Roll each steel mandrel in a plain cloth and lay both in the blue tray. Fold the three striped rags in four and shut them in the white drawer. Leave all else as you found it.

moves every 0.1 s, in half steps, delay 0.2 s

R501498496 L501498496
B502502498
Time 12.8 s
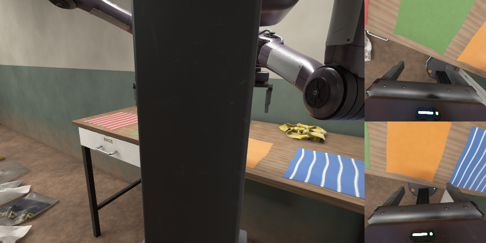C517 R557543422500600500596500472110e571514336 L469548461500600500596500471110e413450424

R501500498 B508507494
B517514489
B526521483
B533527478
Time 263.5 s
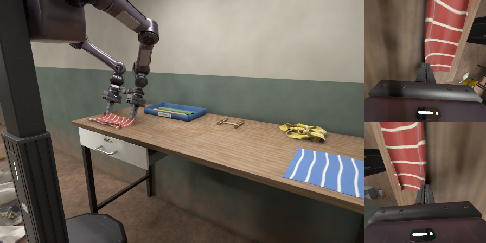C517 R431583535477592467551540576002e461472503 L388583564477591466449459424002e347474575

hold
hold
hold
hold
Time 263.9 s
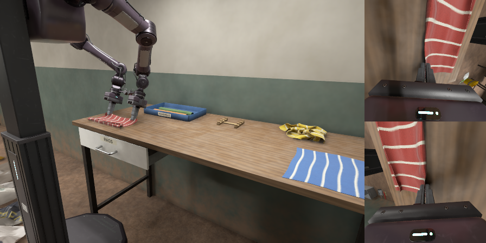C517 R431584536477592467551540576002e460473503 L388584565477591466449459424002e348474575

hold
R500496496
L496498499
hold
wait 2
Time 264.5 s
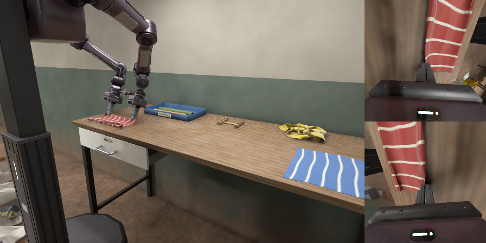C517 R432584536477592467551540576002e460472503 L388584565477591466449459424002e348474575

R497494492 L498492493
R496486488501502496500 L497486490503502497500
R495476481504504495500 L497476486506504496500
R491466473509504495500 L495466481509504495500
R489460468509504493500 L494460476509504493500
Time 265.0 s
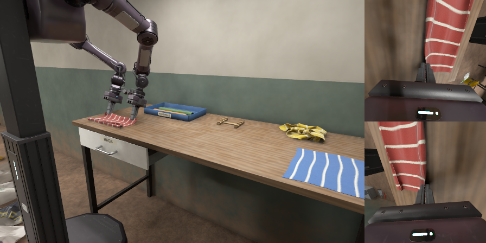C517 R431582535478592468552539576002e464471500 L388582564478592468448461424002e345472577

R489458468509504493500 L495458474509506493500
R489458468509504493500e538474470 L493460474509506493500
R488458470509506493500 L494460476509506493500e475476514
R489460468509506493500 L496460477509506493500e482476512
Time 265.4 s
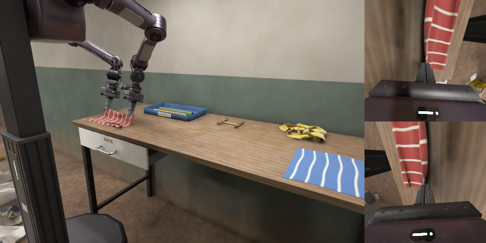C517 R429574528482595476557530577002e475466492 L387574559482595476443470423002e336468581

R490462466509506493500 L495462474509506493500
R489464461509506493500 L496464473509506493500
R490466460507508492500 L499466470507508492500
R490468460507508492500 L501468470507508492500
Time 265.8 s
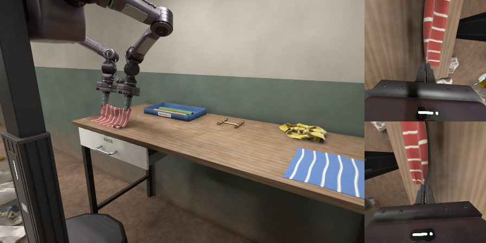C517 R427565521487598484562521576002e481462485 L386565554487598484438479424002e332464583

R491470458507508492500 L502468468507508492500
R491470458507508492500 L502470468507508492500e513478505
R491470458507508494500 L502470468509510495500e520470508
R492470456507510494500 L502468468507510494500e517476505
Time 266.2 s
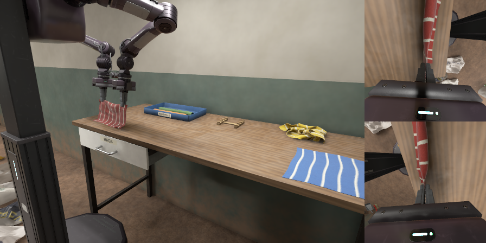C517 R425558513492599490567512573002e485460479 L387558548492599490433487427002e332460584

R492470456507510492500 L502470468507508492500e512484503
R490470460507508492500 L501472470507508492500e518478503
R491474464505506493500e505480504 L499474474507508494500e525472501
R493480474504506495500e502476512 L499480480506506496500e519478501
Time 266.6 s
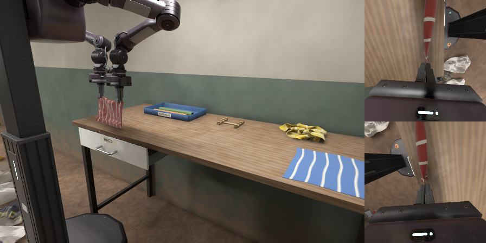C517 R423552503497600497573505569002e487458474 L387552541497600496428495431002e335456585

R494488483503504497500e500480511 L501486487
R495494490 L498494493
hold
hold
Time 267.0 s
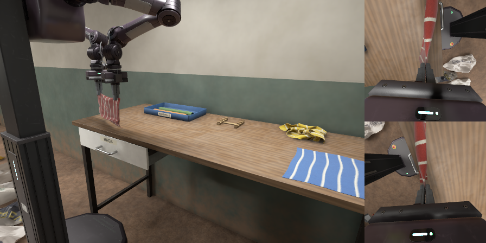C517 R422548498500600500575500566002e488454476 L388548538500600500425500434002e339453585

hold
hold
hold
R496500499
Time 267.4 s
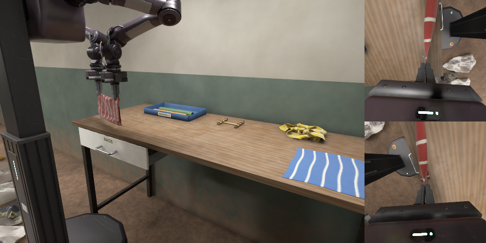C517 R422548498500600500575501566002e488454476 L388548538499600500425499434002e339453585

hold
hold
L499498497501502498500
hold
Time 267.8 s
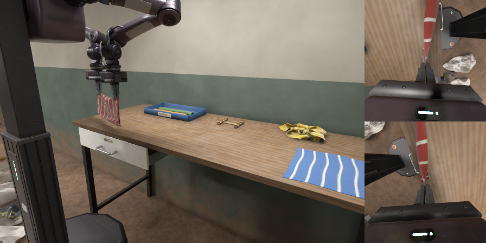C517 R422548498500600500575501566002e488454476 L388548538499600500425499434002e339453585

L498498499500500500500
hold
hold
hold
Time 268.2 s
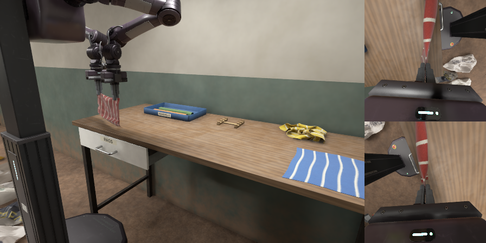C517 R422548498500600500575501566002e488454476 L388548538500600500425500434002e338453585

hold
hold
hold
hold
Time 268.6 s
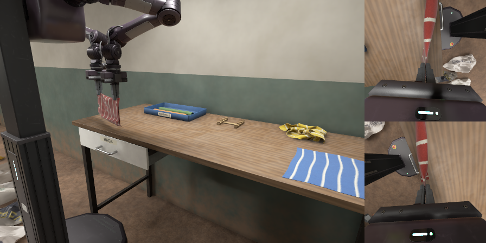C517 R422548498499600500575501566002e488454476 L388548538500600500425500434002e338453585

hold
hold
hold
hold
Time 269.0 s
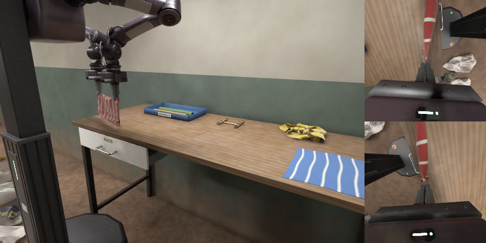C517 R422548498500600500575501566002e488454476 L388548538500600500425500434002e338453585

hold
R495500496498498499500 L494500493500498500500
R492500493497496501500 L488500487499496502500
R485500488497494503500 L476500478497494503500
R483500483496492505500 L469500469494492504500e502492501
R480500479494490504500 L466502465493490506500e507484503
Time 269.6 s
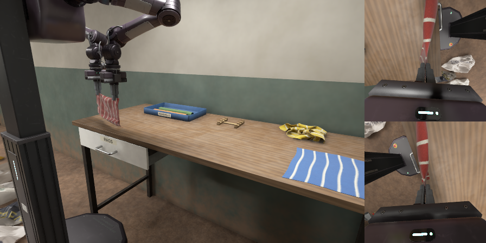C517 R420548497498600498573503568002e487455477 L385548535499600498427498432002e338454585

R478500479494488504500 L465500463493488506500e502496501
R478502479493488506500 L463500462493488506500e496508499
R478502479493488506500 L463502464493488506500e492512499
R478502479493488506500 L463502464493488506500e493514497
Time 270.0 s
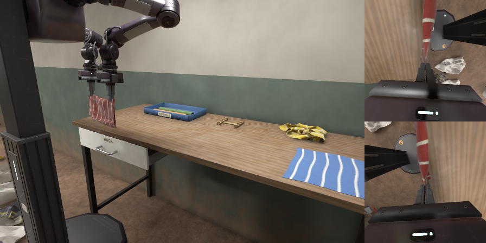C517 R416549493495600493567509574002e486456479 L378548527495600493433491426002e339453585

R478502479493488506500 L463502462493488506500
R482506480493490506500 L468508466493490506500
R485514483496492505500 L474516473493490506500
R489526489497494503500 L482524480
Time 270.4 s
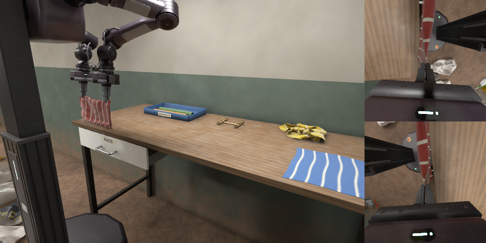C517 R412550488491599487560516579002e485458480 L370550520491599487440485421002e337456585

R494534493497494503500 L489532485497496503500
R497538497497496503500 L492538488497496503500e490530492
R499538497497498501500 L494538493497496501500e484530492
R503532503497498501500 L499534502
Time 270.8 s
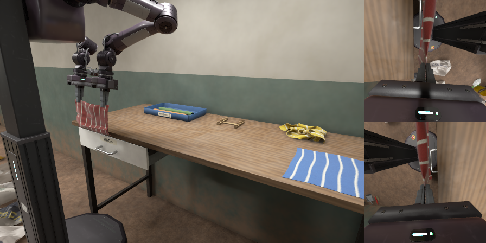C517 R411557487489598484556519581002e484462479 L368556516489598484444480420002e336462583

R506526511499498502500 L505526509500498500500
R512518518 L512518518
R517512522 L516512524
R520506525500502500500 L519506527
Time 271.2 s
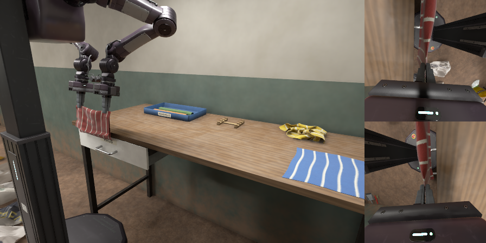C517 R412563489489598483555521581002e483464479 L369563518489598483445480419002e334465582

R520504525 L523504528500502500500
R520502525500504500500 L525502529500504500500
R521500523500506500500 L527500530500506500500
R521498523501506498500e504488501 L527498530500506500500
